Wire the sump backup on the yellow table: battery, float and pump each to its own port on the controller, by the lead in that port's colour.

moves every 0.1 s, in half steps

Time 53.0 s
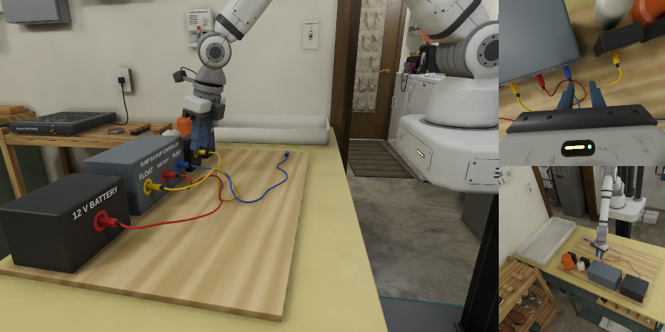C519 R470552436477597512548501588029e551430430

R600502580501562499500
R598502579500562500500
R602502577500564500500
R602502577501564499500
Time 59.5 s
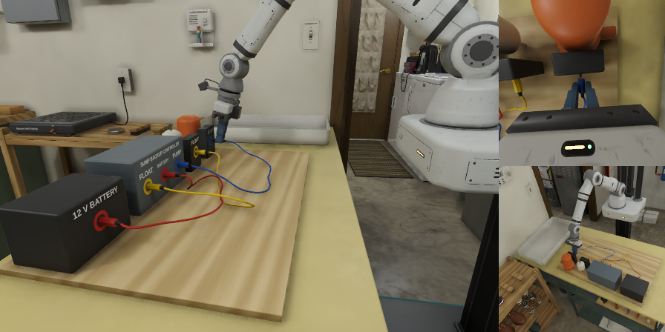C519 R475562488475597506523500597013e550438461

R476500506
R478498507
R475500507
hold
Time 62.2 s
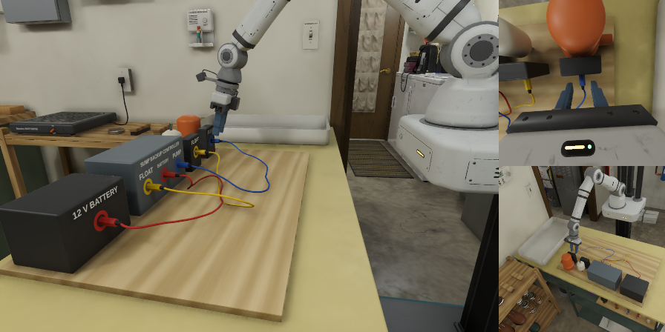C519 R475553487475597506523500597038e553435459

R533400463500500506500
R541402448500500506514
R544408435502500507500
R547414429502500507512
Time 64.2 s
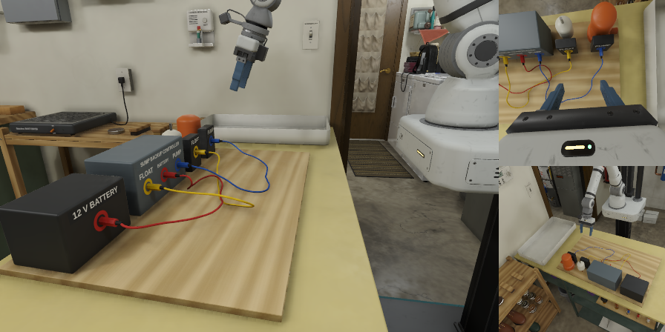C519 R492519464467594508523500597070e584408441

done
